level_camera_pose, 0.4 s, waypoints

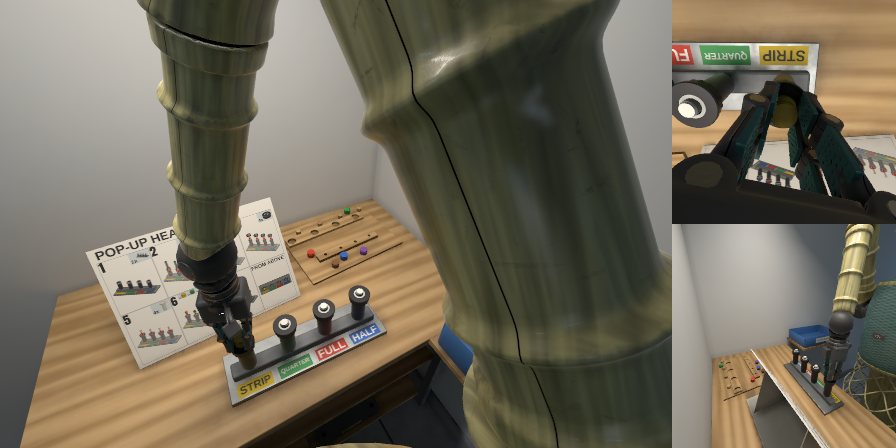R -199 554 326, 0 100 0, -99 0 -17, 22. Base. Camera 712, 0 63 78, 100 0 0
R450638332500600500401500483022 B500500500

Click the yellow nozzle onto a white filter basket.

R450639332500600500401500483012
